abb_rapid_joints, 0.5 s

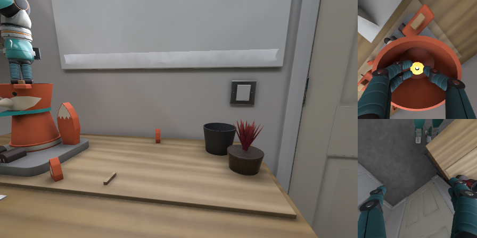R joints 127 58 -73 85 -58 111 152, 418 -135 407, 0 0 -100, 0 100 0, 126, tips 0 -75 146, 12 74 147, -12 74 147. L joints 93 128 -98 79 -71 86 48, 199 716 183, -1 1 -100, 19 98 0, 21, tips 0 20 145, 12 -18 146, -12 -17 146. Torso joints 479. Base. Head 46 13. Camera 173 67 226, 68 70 -22, 72 -70 0
T_ROB_R: MoveAbsJ [127.1,57.6,-73.5,84.5,-58.2,110.6,151.8], vmax, fine, tool0;
T_ROB_R: g_MoveTo 126.1;
T_ROB_R: Set_thumb [0.0,-74.9,145.6];
T_ROB_R: Set_index [11.5,73.6,146.7];
T_ROB_R: Set_middle [-11.5,73.6,146.7];
T_ROB_L: MoveAbsJ [92.6,127.6,-97.5,79.5,-71.2,86.4,48.3], vmax, fine, tool0;
T_ROB_L: g_MoveTo 20.7;
T_ROB_L: Set_thumb [0.0,20.3,144.8];
T_ROB_L: Set_index [11.5,-17.8,146.0];
T_ROB_L: Set_middle [-11.5,-17.2,146.0];
Set_torso [479.2];
Set_base [0.0,0.0,0.0];
Set_head [45.9,13.0];

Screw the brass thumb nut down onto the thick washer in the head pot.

T_ROB_R: MoveAbsJ [127.2,57.6,-73.5,84.5,-58.2,110.7,151.9], vmax, fine, tool0;
T_ROB_L: MoveAbsJ [98.3,127.7,-100.7,79.3,-73.6,88.2,-19.8], vmax, fine, tool0;
T_ROB_L: g_MoveTo 5.5;
T_ROB_L: Set_thumb [0.0,15.4,143.2];
T_ROB_L: Set_index [11.5,-15.1,145.1];
T_ROB_L: Set_middle [-11.5,-14.5,145.2];
Set_base [0.1,0.0,0.0];
Set_head [45.7,13.0];
